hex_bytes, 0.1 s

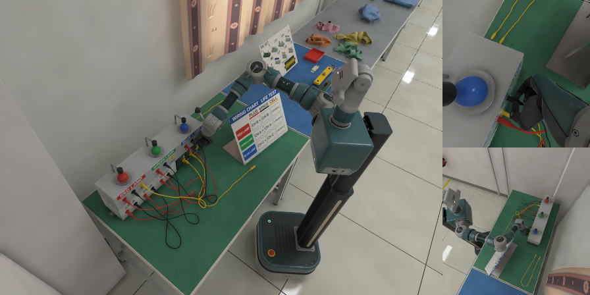R -86 1121 984, -65 74 -19, 45 57 68, 0, tips 17 35 107, 19 55 109, 7 45 63, -10 43 56, -22 42 51. Base. Camera 1249, 4 76 65, 100 -5 0

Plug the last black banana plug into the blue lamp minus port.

800800800800800800FFF800800800800800800800800800800800800800800800800800800
